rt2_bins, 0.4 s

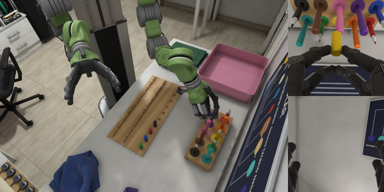R 535 -193 1185, 97 -11 -21, 9 99 -10, 126, tips 18 -74 147, 18 74 147, -18 74 147, -18 -74 147. L 678 178 981, 50 30 -81, -52 86 0, 11, tips 18 14 146, 18 -14 146, -18 -7 143, -18 5 143. Base. Camera 942 -183 1634, -57 21 -80, 43 90 -7

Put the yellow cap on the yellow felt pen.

0 128 128 128 128 128 128 0 128 128 128 128 128 128 128 128 128 128 128 128 166 157 113 128 128 141 255 128 128 128 128 128 128 128 128 128 128 128 128 128 128 128
